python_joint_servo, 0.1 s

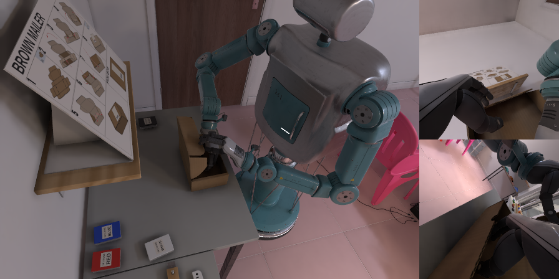R joints 49 37 -70 113 43 -52 -13, 431 -50 18, 28 -2 -96, 20 98 4, 57, tips 12 11 124, 20 81 125, 4 84 125. L joints 8 17 -33 114 -11 5 39, 470 -3 181, 64 -70 -32, -37 8 -93, 40, tips 15 -18 125, 21 -75 125, 4 -70 124. Torso joints 280. Base. Camera 776 473 822, -38 -56 -73, -87 48 9
right.servo_j([0.856, 0.650, -1.222, 1.981, 0.744, -0.901, -0.227])
right.gripper.move(0.057)
right.move_thumb(0.012, 0.011, 0.124)
right.move_index(0.020, 0.081, 0.125)
right.move_middle(0.004, 0.084, 0.125)
left.servo_j([0.136, 0.301, -0.571, 1.990, -0.195, 0.082, 0.679])
left.gripper.move(0.040)
left.move_thumb(0.015, -0.018, 0.125)
left.move_index(0.021, -0.075, 0.125)
left.move_middle(0.004, -0.070, 0.124)
torso.move(0.280)
base.move(0.000, 0.000, 0.000)

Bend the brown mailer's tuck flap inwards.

right.servo_j([0.847, 0.651, -1.228, 1.960, 0.747, -0.886, -0.236])
right.gripper.move(0.059)
right.move_thumb(0.015, 0.010, 0.124)
right.move_index(0.021, 0.083, 0.125)
left.servo_j([0.211, 0.398, -0.614, 2.206, -0.109, -0.279, 0.748])
left.gripper.move(0.044)
left.move_thumb(0.015, -0.016, 0.125)
left.move_index(0.021, -0.076, 0.125)
left.move_middle(0.004, -0.075, 0.125)
